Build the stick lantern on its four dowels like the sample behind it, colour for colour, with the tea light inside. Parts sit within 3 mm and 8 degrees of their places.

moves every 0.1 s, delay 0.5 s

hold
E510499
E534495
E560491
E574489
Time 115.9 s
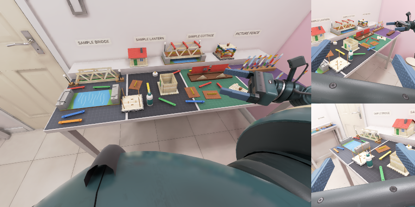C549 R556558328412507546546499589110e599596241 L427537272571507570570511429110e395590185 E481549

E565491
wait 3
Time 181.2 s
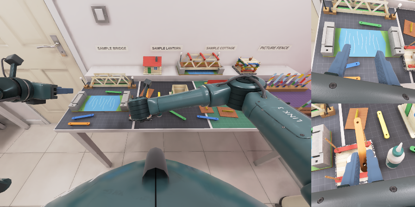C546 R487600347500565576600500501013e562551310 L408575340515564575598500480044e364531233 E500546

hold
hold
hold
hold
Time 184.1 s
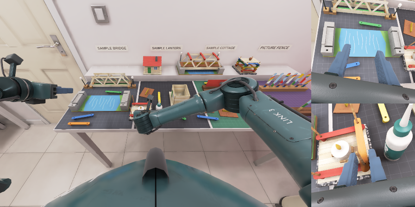C546 R488617346500564576600499501020e559552310 L408575340516564575598500479044e364531232 E500546

R547481497500497500500e549480492 L496517498498519502500
R552487499500497500500e555481487 L496516498498519502500
R553489500500497500500 L496517497498519502500
R554488500500497500500 L495516497499520502500
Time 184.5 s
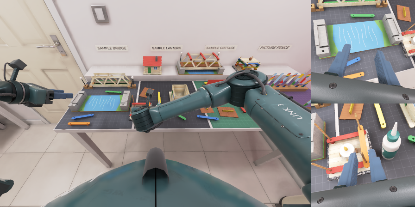C546 R489602341499564577600500502025e564545311 L406583339534567566589500454044e364531233 E500546

R554488500500497500500 L495516497499519502500
R554489500500497499500e555487461 L495517496499519502500
R554489500500497499500e553488454 L494517496499519503500
R554488500500497500500e550491447 L494517496499519503500
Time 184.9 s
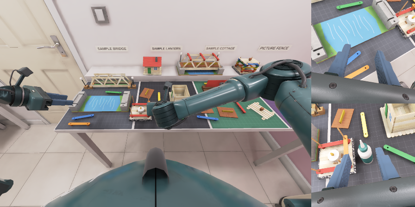C546 R509594339496564577600500506044e587537305 L404590338549570552573500432044e364536237 E500546

R554488500500498500500 L494518497499519503500
R554488500500498500500 L493517497499518503500
R554489500500497500500 L493518497499518503500
R555488499500497500500 L493517496499518503500
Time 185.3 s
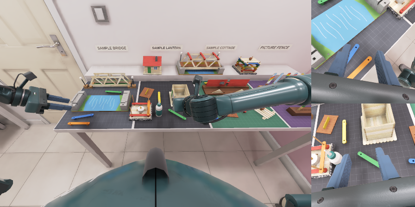C546 R532589339492564576599499511044e611532289 L402597337560572536551500414044e365542244 E500546

R554489499499497500500 L493516496499517503500
R553489500500497500500 L494514497500515503500
R551489500500497500500 L496509499500510502500
R548489499500497500500
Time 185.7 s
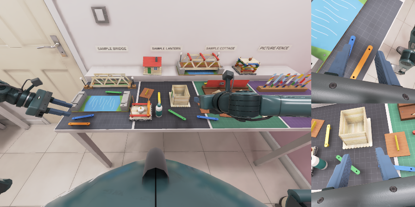C546 R554585339489564576599499515044e628533262 L399605335565574517526500403044e367550253 E500546

R537492499e499511473
R524495499e499509485
R511498500500499499500
R504499500 L500500500
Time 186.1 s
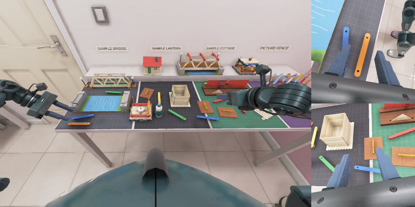C546 R576580339485564575598500519044e633538238 L397611334564576502502500400044e370554260 E500546

hold
hold
L503508499500500500480
L506516498500501500500
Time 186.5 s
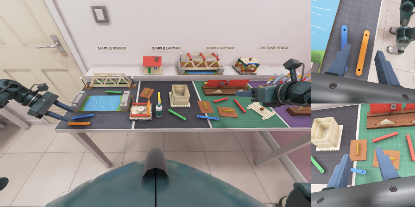C546 R590576339483564575598500521044e633541230 L396611334564577501501500400044e370554260 E500546

L508522498500502500500
L508524498
L506524499500501500500
L504521500
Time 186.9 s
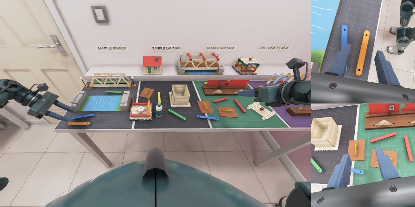C546 R591576339483564575598500522044e633541230 L396611334564577501501500400044e370555260 E500546

L501516500
L501510500
L500505500
hold
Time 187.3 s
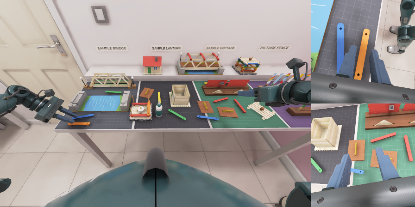C546 R591576339483564575598500522044e633541230 L400620333564577499499500400024e372558261 E500546

hold
L500500500500500500484
hold
hold
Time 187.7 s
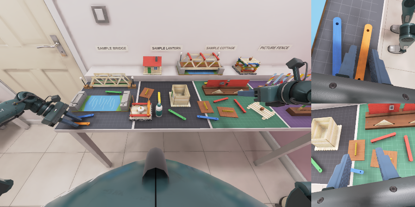C546 R591576339483564575598499522044e633541230 L401626333564577499498500400024e373560262 E500546

hold
hold
L500500500500500500495
hold
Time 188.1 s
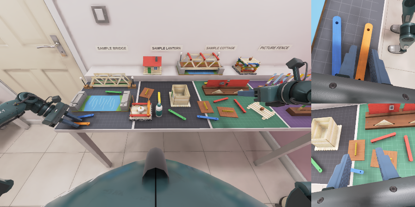C546 R591576339483564575598499522044e633541230 L400627333564577499498500400014e373560262 E500546

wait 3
L501489500
L503479500500499500500
L508474503500493500500
L515475505500486499500
L519477507500483499500
L521479508500482500500
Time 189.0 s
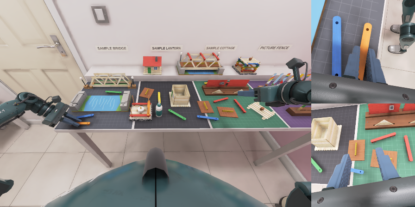C546 R591576339483564575598499522044e633541230 L401625333564577499498500400013e372560262 E500546

L522481508500481500500
L522483508500481500500
L523484508500481499500
L523486508500481499500
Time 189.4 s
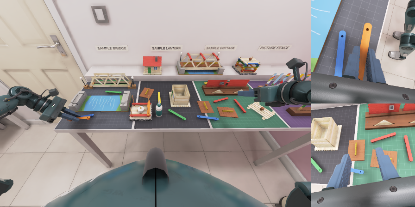C546 R591576339483564575598499522044e633541230 L406615335563577510515500401013e369554256 E500546

L524488508500481500500
L524489508500481500500
L524491508500481500500
L525492508500481499500
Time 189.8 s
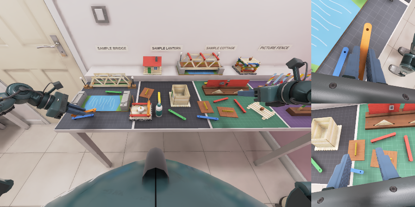C546 R591576339483564575598499522044e633541230 L415607338558577526541500409013e367550251 E500546

L526494508500481499500
L526496508500481500500
L526497508500481500500e508509521
L526498509500480500500e511513525
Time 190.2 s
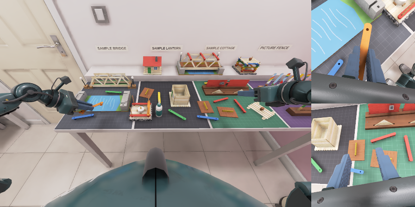C546 R591576339483564575598499522044e633541230 L425603341548577541564501423013e367549251 E500546

L526499509500480500500
L527500508500480499500
L526500508500481499500
L527500508500481500500
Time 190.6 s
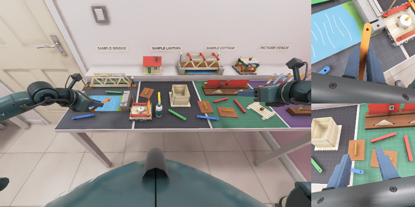C546 R591576339483564575598499522044e633541230 L437601345535577553583501444013e369552258 E500546

L527500507500481500500
L526501506500481500500
L523501505499483500500
L518500505499487500500
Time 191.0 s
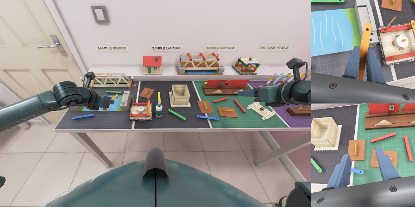C546 R591576339483564575598499522044e633541230 L448600348519577561595501469013e377561270 E500546

L510500503500493500500
hold
hold
hold
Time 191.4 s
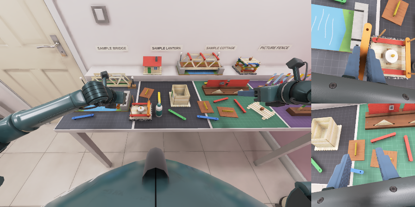C546 R591576339483564575598499522044e633541230 L459600351502577563600502495013e391569284 E500546

hold
L508502503500501500500
L515503506500502500500
L517504507500502500500
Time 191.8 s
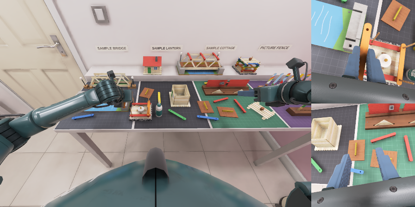C546 R591576339483564575598499522044e633541230 L462600351498577563600502501013e395570287 E500546

L513504506
L508505504500501500500
L503506502
L501506500
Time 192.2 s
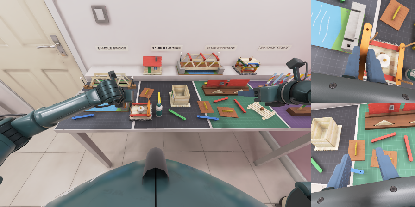C546 R591576339483564575598499522044e633541230 L465601353499577563600502500013e397571288 E500546

L500505500
L500503500
hold
hold
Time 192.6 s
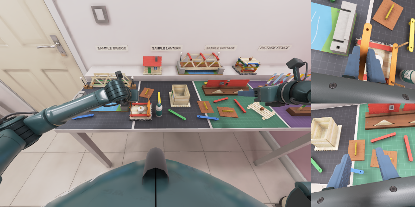C546 R591576339483564575598499522044e633541230 L469603354500577563600502498013e400572290 E500546

hold
L500508500
L500516500
L500523500
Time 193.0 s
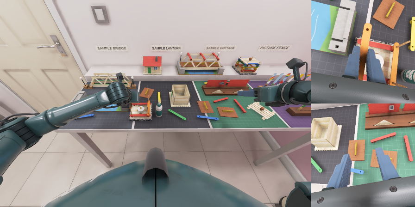C546 R591576339483564575598499522044e633541230 L469604354500577563600502498013e400573290 E500546

L500525500
L500524500e500505496
L500519500
L500513501
L500509500
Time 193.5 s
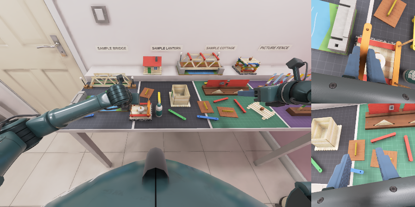C546 R591576339483564575598500522044e633541230 L469609354500577563600502498013e400575288 E500546

hold
L500502500500500500510
L500500500500500500507
hold
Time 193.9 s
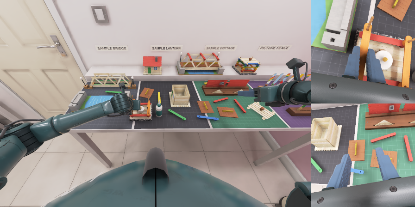C546 R591576339483564575598500522044e633541230 L469618354500577563600502498013e401577287 E500546

hold
hold
hold
L500493498
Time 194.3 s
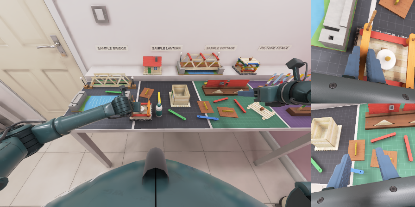C546 R591576339483564575598500522044e633541230 L469620354500577563600502498019e401578287 E500546

L500484495
L500474492
L500468490
L500466489
L500468491
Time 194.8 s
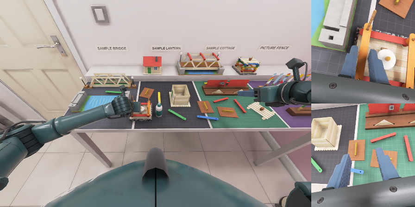C546 R591576339483564575598500522044e633541230 L469619354500577563600502498020e401577287 E500546

L500474494
L500482497
L500491499
L500497500
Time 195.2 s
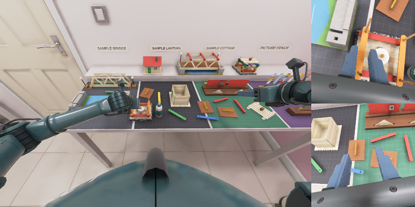C546 R591576339483564575598500522044e633541230 L469608351500577563600502498020e399574288 E500546

hold
hold
hold
B502498500
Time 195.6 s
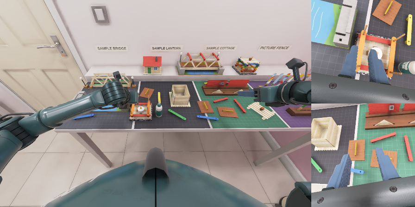C546 R591576339483564575598500522044e633541230 L468598348500577563600502498020e399571290 E500546

B505494500
B509489500
B512485500
B515481500
B518478500
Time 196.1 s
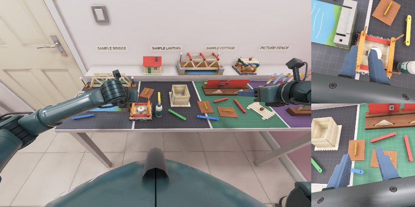C546 R591576339483564575598499522044e634541230 L469598349500577563600502498020e399571290 E500546

B521475500
B524472500
B527468500
B528466500
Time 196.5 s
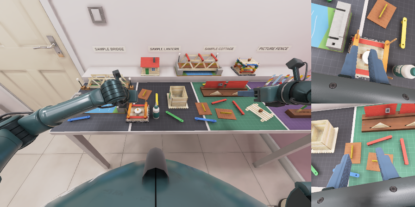C546 R591576339483564575598499522044e634541230 L468598349500577563600502498020e399571290 E500546

B529464500
B530463500
B532461500
B532461500
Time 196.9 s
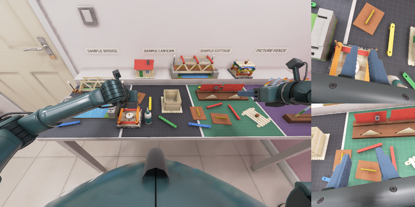C546 R591576339483564575598499522044e634541230 L468598349500577563600502498020e399571290 E500546

B533460500
B532461500
B531462500
B530464500
